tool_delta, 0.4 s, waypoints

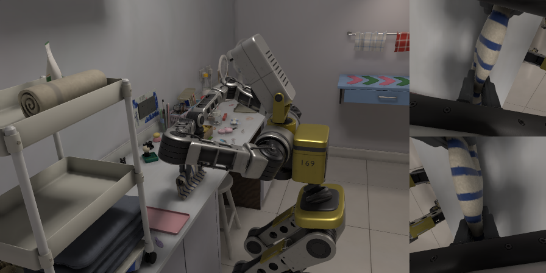R -69 669 1322, -2 100 -5, -93 0 37, 16. L -112 656 1225, -9 100 4, 92 9 -38, 13. Base. Camera 1492, -2 37 93, 100 6 0

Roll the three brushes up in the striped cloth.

R500493484500494499496 L501506489500501500499 B500500500
